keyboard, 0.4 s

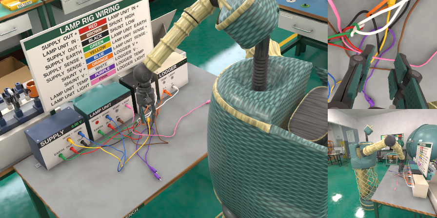R -171 1183 1440, 0 99 -14, 100 0 -1, 35. Base. Camera 2064, -5 62 78, 100 8 0

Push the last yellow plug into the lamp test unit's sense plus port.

> a14 f15 s42 k2 e14 x15
